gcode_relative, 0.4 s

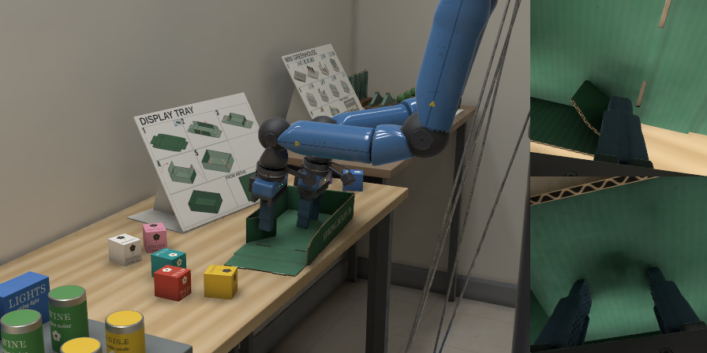R 435 35 17, 15 -1 -99, 7 100 0, 59. L 491 187 46, 14 -13 -98, 8 99 -12, 0. Base. Camera -61 1821 653, 31 -91 -27, -95 -32 0

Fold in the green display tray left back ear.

T1 G91 G1 X0.0 Y-0.1 Z-0.3 A0.0 B0.0 C0.0 S59.7
T2 G91 G1 X-18.4 Y2.7 Z43.6 A-0.7 B-0.3 C-0.2 S0.4
